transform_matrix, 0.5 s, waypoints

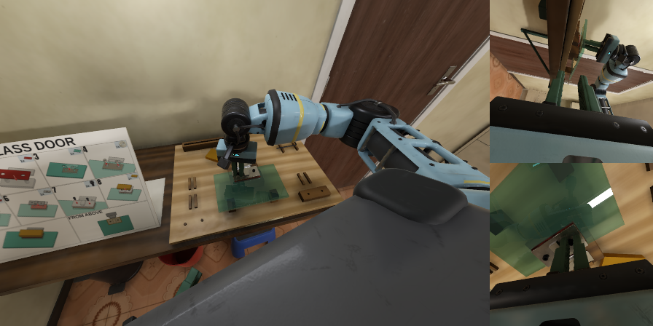R 472 -172 940, 1 0 -100, 55 83 0, 8. L 268 45 886, 64 -77 0, 1 1 100, 24. Base. Head -27 48. Camera 157 -36 1365, 60 -30 -74, -45 -89 0
right matrix: -0.832 0.555 0.006 0.472 0.555 0.832 -0.001 -0.172 -0.006 0.003 -1.000 0.940; gripper: 0.008
left matrix: 0.769 0.005 0.639 0.268 0.639 0.009 -0.769 0.045 -0.010 1.000 0.004 0.886; gripper: 0.024
base: 0.000 0.000 0.000
head: -0.470 0.836

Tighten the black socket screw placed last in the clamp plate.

right matrix: 0.200 0.980 0.001 0.473 0.980 -0.200 0.002 -0.172 0.002 0.001 -1.000 0.940; gripper: 0.000
left matrix: 0.769 0.005 0.639 0.269 0.639 0.009 -0.769 0.045 -0.010 1.000 0.004 0.886
head: -0.468 0.836
